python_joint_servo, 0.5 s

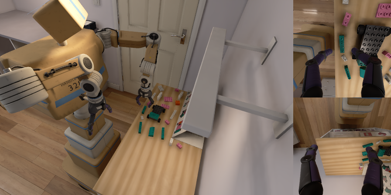R joints 126 15 -100 124 -70 27 111, 283 -122 1043, 0 0 -100, 0 100 0, 126, tips 0 -74 146, 0 74 147. L joints 92 33 -112 112 -70 -8 -3, 336 239 845, 0 0 -100, 99 17 0, 51, tips 0 33 146, 0 -34 147. Torso joints 516. Base. Camera 660 -455 1660, -29 65 -70, 89 45 5
right.servo_j([2.196, 0.258, -1.747, 2.166, -1.217, 0.474, 1.941])
right.gripper.move(0.126)
right.move_thumb(0.000, -0.074, 0.146)
right.move_index(0.000, 0.074, 0.147)
left.servo_j([1.604, 0.577, -1.951, 1.962, -1.223, -0.131, -0.044])
left.gripper.move(0.051)
left.move_thumb(0.000, 0.033, 0.146)
left.move_index(0.000, -0.034, 0.147)
torso.move(0.516)
base.move(0.000, 0.000, 0.000)

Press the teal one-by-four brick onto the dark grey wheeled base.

left.servo_j([1.558, 0.571, -1.967, 1.923, -1.191, -0.169, -0.079])
left.gripper.move(0.006)
left.move_thumb(0.000, 0.015, 0.144)
left.move_index(0.000, -0.011, 0.143)
